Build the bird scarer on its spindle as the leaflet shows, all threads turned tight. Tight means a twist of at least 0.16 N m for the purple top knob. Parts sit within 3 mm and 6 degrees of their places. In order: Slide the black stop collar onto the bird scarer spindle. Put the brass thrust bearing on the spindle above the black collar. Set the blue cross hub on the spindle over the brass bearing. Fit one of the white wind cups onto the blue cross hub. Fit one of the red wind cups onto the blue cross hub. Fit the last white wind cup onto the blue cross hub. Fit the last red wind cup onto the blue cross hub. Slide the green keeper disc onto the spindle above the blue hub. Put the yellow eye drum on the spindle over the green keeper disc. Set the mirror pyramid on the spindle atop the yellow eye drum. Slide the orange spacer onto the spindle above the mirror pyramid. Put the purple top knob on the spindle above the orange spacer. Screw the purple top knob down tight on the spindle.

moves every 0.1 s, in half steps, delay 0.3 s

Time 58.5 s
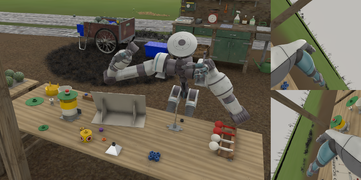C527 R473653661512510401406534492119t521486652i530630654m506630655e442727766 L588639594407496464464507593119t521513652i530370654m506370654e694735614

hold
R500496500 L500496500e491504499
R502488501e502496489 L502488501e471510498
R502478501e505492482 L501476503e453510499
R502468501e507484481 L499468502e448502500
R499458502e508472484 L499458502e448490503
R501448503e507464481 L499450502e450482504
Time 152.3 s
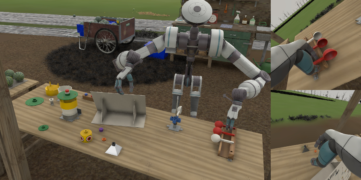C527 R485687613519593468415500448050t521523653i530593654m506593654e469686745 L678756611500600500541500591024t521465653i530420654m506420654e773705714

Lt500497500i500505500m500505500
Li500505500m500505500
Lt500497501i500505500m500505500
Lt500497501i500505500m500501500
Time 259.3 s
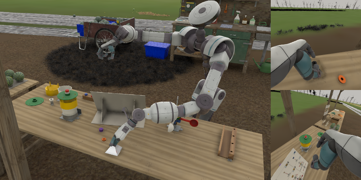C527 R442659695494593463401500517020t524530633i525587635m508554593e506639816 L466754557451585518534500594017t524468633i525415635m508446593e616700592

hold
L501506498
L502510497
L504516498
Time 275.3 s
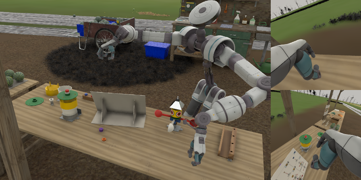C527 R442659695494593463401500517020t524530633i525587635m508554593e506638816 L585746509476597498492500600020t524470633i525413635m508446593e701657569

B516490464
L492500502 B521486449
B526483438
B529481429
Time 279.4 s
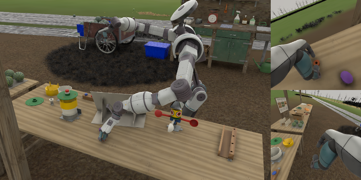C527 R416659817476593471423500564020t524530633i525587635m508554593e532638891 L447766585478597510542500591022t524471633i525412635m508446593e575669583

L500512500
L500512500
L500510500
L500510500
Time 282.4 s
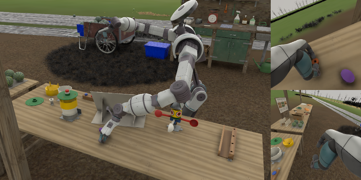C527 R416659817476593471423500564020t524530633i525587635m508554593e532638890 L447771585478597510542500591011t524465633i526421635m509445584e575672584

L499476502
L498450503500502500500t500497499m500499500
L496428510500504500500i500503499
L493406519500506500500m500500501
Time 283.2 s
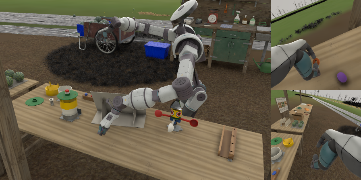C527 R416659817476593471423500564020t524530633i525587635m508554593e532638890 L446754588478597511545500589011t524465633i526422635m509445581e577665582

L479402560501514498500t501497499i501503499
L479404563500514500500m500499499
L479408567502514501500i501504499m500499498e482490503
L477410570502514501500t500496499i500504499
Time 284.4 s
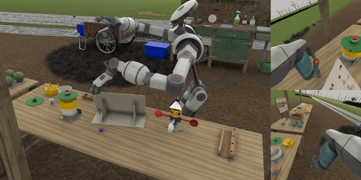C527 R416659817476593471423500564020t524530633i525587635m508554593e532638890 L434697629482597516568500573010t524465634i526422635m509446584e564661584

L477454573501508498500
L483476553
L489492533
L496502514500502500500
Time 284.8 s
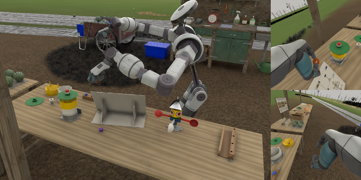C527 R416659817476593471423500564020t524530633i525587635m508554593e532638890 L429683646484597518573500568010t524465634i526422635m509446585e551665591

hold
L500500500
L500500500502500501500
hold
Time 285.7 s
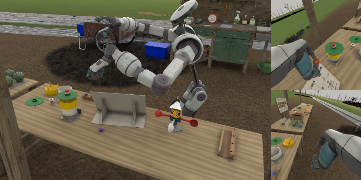C527 R416659817476593471423500564020t524530633i525587635m508554593e532638891 L426681652484597518575500567010t524465634i526422635m509446585e544667596

B496484534
B494480544
B493476552
B493473560
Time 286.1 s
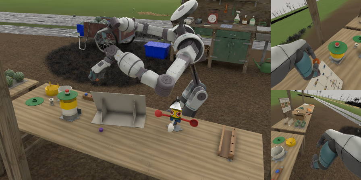C527 R414659810478593470420500560020t524530633i525587635m508554593e528639890 L432682646483597518572500570010t524465634i526422635m509446585e550667595

B493469567
B492466574
B491464578
B491463582
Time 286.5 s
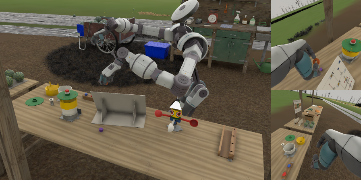C527 R410659788482593467412500547020t524530633i525587635m508554593e512638884 L453681628481597515560500580010t524465634i526422635m509446585e575667596

B491461584
B491460586
B491460586
L497500501498500499500 B491461585
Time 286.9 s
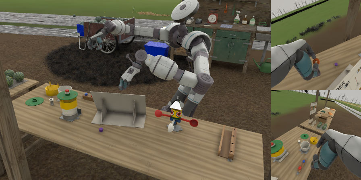C527 R410659755490593464403500526020t524530633i525587635m508554593e488638872 L488681609478597510540500591010t524465634i526422635m509446585e613667604

B491463582
B491465579
L500502500 B492466574
B492469568
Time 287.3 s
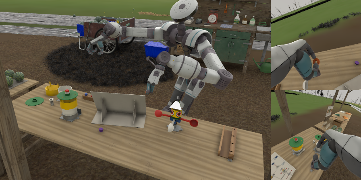C527 R419659720499593463400500502020t524530633i525587635m508554593e466638852 L529681597476597504517500599010t524465634i526422635m509446585e652667623

B493472561
B494476553
B494480544
B495484535
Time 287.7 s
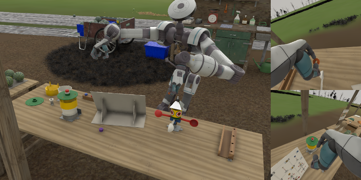C527 R433659693507593463402500481020t524530633i525587635m508554593e451638831 L566681596476597499496500600010t524465634i526422635m509446585e682667647

B497488526
B498493516
hold
hold
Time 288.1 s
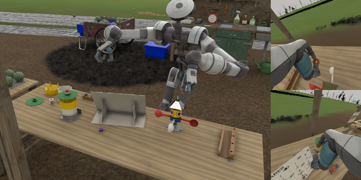C527 R443659678511593465405500469020t524530633i525587635m508554593e444638817 L587681598476597496484500599010t524465634i526422635m509446585e697667665

hold
hold
hold
hold
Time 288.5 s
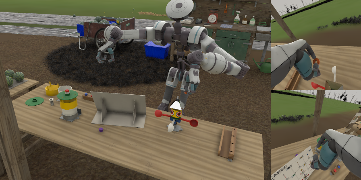C527 R445659676512593465405500468020t524530633i525587635m508554593e443638814 L590682598476597496483500598010t524465634i526422635m509446585e700667669

L498506506500504500500
L499512513500510500500
L500522526500520500500
L499528535500528500500
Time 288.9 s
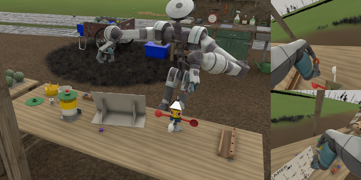C527 R445659676512593465405500468020t524530633i525587635m508554593e443638814 L590681599476597496483500599010t524465634i526422635m509446585e700667669

L498532541502534501500
L498534541502538501500
L498534541501540503500t501497499
L495536542501542503500i500503499m500500499
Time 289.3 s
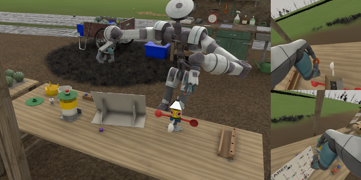C527 R445659676512593465405500468020t524530633i525587635m508554593e443639814 L590686604477597499498500600010t524465634i526422635m509446585e705667671

L496534540502538501500t501496499
L497532538502534501500i501504499m500500498
L497524531502524501500m500499497
L498518522502516501500t501496498
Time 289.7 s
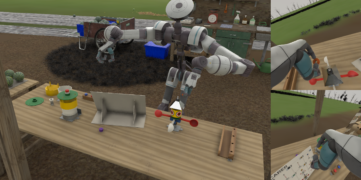C527 R445659676512593465405500468020t524530633i525587635m508554593e443639814 L589694613477597506526500596010t525465634i526423635m509446585e713665676

L498510511
Lt500497499i500502499m500500501
L500500500m500501502
Lm500501503
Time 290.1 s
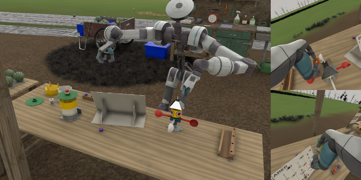C527 R445659676512593465405500468020t524530633i525587635m508554593e443639814 L589698619479597510541500591011t525465634i527423636m509445582e718664679

hold
hold
L492500502502502497500
L481500507504502493500
L468502513507500485500
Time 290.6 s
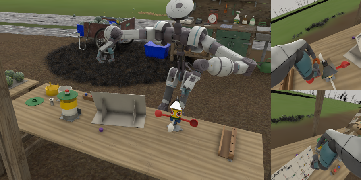C527 R445659676512593465405500468020t524530633i525587635m508554593e443638814 L589698619478597510541499591010t525465634i526423636m509446584e718664679

L460502515509500482500e434522463
L466506512508500484500
L480510509504500490500
L494520506500500496500
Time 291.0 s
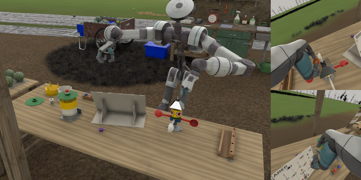C527 R445659676512593465405500468020t524530633i525587635m508554593e443638813 L586698621483598513541495591010t525465634i526423636m509446585e713667676

L501522503
L503524499
L501520498
L498514499
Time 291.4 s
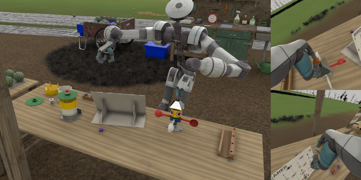C527 R444659676512593465405500468020t524530633i525587635m508554593e443638813 L581701623491598517541489591010t525465634i526423636m509446585e705670672

hold
hold
hold
L503504499
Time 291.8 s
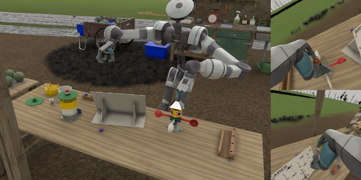C527 R445659676512593465405500468020t524530633i525587635m508554593e443638814 L581705623491598517541489591010t525465634i526423636m509446585e705671673

L501508498
L501508498
hold
hold
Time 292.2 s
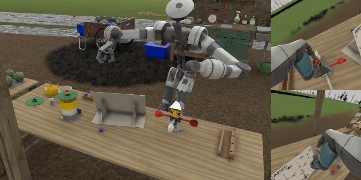C527 R445659676512593465405500468020t524530633i525587635m508554593e443638814 L581705623491598516541489591010t525465634i526423636m509446585e705671673

hold
Lt500499499i500501499
Lt500501500i500501500
Li500499500
Lt500501500
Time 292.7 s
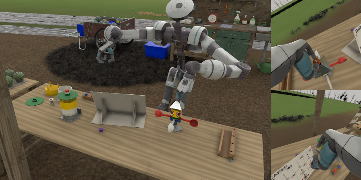C527 R445659676512593465405500468020t524530633i525587635m508554593e443638814 L581706622491598516541489591010t525465634i526423636m509446585e705671673

Lt500501500i500498500
Lt500502500i500498500
Lt500504500i499494500m500500504
Lt500507501i499491500m500500506
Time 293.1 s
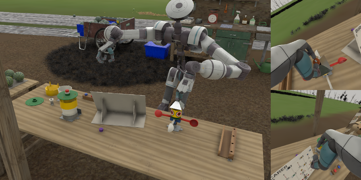C527 R445659676512593465405500468020t524530633i525587635m508554593e443638814 L581706622491598516541489591011t525466634i526422635m509446585e705671673

Lt500507501i499491500m500500506
Lt499504499m500500504
hold
Lm500500502
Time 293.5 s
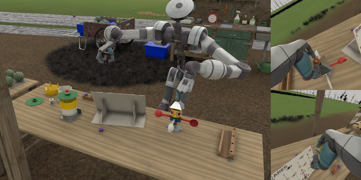C527 R445659676512593465405500468020t524530633i525587635m508554593e443638814 L581706622491598516541489591019t525470634i526416636m509446588e705671673

hold
L500496500
L504494498
L513492494
L526488488
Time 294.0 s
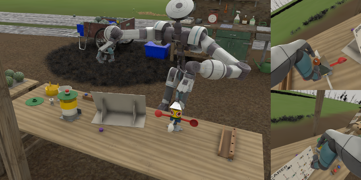C527 R445659676512593465405500468020t524530633i525587635m508554593e443638814 L581706622491598516541489591025t524474633i525410636m508446593e705671673

L542480482
L546460480
L537434483
L517418492
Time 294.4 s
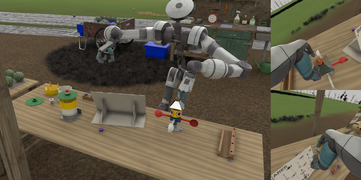C527 R445659676512593465405500468020t524530633i525587635m508554593e443638814 L585704621491598516541489591025t524474633i525410636m508446593e707670674

L494416501
L485432505
L488452504e481488485
L497474501
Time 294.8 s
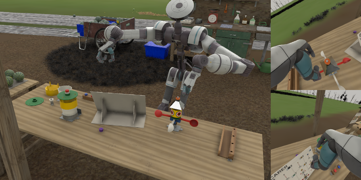C527 R445659676512593465405500468020t524530633i525587635m508554593e443638814 L591690618490598516541489591025t524474633i525410636m508446593e712664675

hold
L502500501
hold
hold
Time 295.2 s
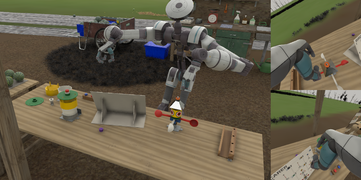C527 R444659676512593465405500468020t524530633i525587635m508554593e443638814 L589681619491598516541489591025t524474633i525410636m508446593e708662672

hold
hold
B501502495
B503505487
